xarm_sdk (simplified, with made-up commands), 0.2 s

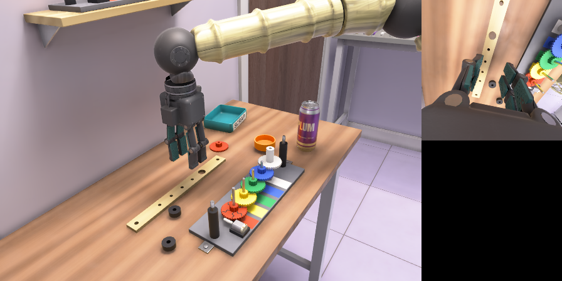R 790 89 103, 0 0 -100, -99 -15 -1, 45. Camera 294 456 488, 65 -57 -50, -69 -72 -6
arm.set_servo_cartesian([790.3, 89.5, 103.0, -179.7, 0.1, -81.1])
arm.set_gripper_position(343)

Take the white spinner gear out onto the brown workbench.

arm.set_servo_cartesian([765.7, 59.3, 129.8, -179.8, 0.1, -81.1])
arm.set_gripper_position(256)
